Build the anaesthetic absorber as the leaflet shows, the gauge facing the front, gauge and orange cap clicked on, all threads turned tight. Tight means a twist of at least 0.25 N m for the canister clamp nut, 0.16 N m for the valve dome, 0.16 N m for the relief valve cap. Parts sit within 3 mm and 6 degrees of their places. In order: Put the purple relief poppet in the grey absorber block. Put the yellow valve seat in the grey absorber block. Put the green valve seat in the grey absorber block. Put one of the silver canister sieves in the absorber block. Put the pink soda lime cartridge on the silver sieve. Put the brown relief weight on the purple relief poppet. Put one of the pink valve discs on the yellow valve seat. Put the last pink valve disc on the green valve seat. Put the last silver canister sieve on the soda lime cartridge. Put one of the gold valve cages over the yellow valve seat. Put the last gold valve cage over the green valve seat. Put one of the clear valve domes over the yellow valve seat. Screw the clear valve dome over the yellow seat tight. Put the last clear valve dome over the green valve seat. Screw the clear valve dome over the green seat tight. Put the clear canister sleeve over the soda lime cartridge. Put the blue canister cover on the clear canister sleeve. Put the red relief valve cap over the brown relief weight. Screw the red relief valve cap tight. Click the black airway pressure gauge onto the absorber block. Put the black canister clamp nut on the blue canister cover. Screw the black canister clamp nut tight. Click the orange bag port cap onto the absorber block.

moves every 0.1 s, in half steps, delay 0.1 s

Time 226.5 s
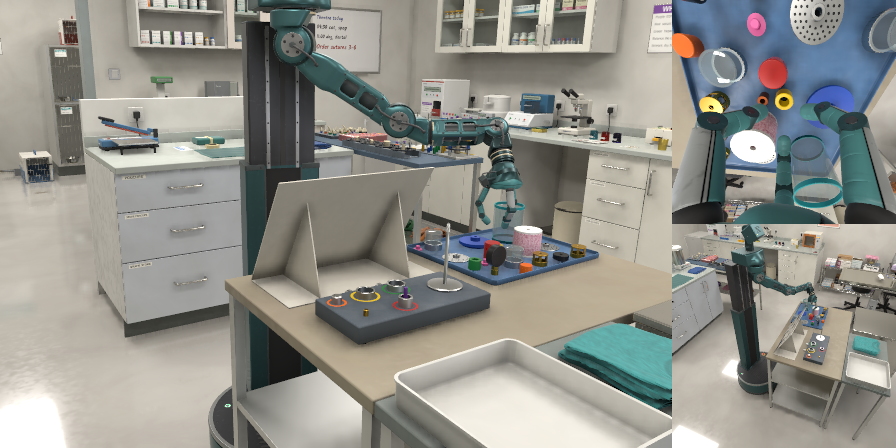C515 R609607641500600500481500598044t500469652i526515652m474515653e540542664

R500500500
R500500500
hold
R498508500e498510500
R500522500e500524500
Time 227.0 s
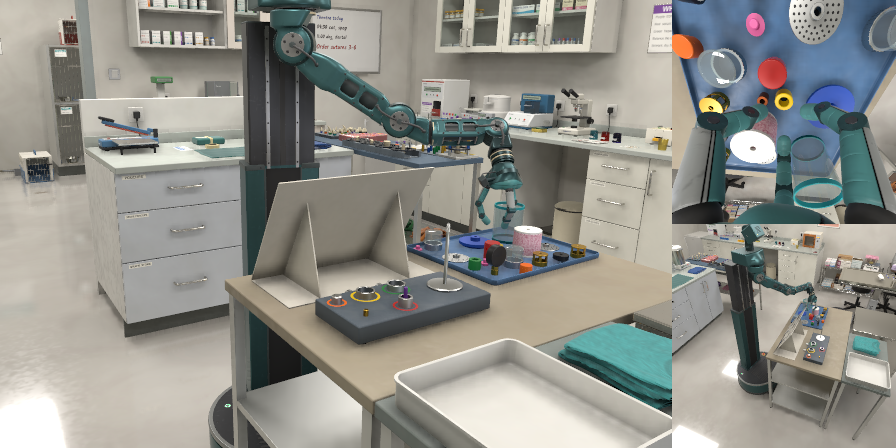C515 R609607642500600500482500598044t500469652i526515652m474515653e540542664

R500538500e500540500
R500544500e500546500
R500542500e500544500
R500530500e500534500
R500514500
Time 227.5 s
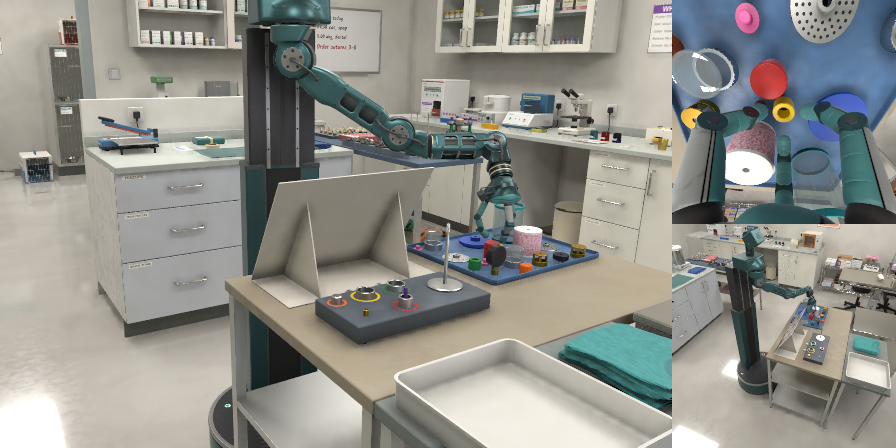C515 R609617642500600500482500598044t500469652i526515652m474515653e540551664

hold
hold
hold
hold
R500506500
R498512500
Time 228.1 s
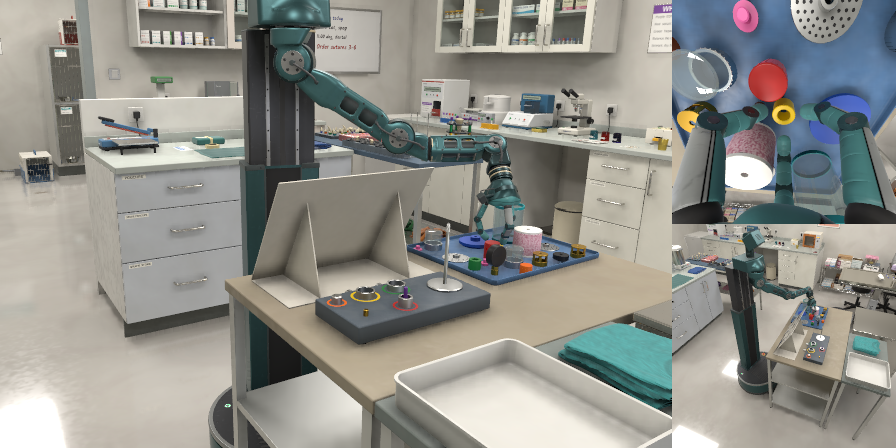C515 R609618642500600500482500598044t500469652i526515652m474515653e540553664

R498518500
R498522500t500502500i498499500m503498500
R500518500t500508500i493496500m507496500
R502512498t500511500i490494500m511494500
Rt500512500i490494500m510494500
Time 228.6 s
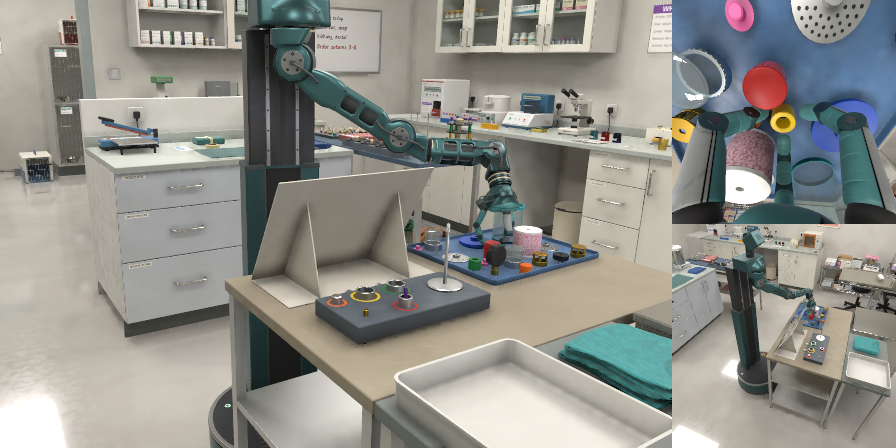C515 R609622642500600500481500598040t500472652i525514652m476514653e541552664

Rt500502499i498499499m503498498
Rt500503498i494497497m506496496
Rt500506496i490494494m510494494
Rt500508497
hold
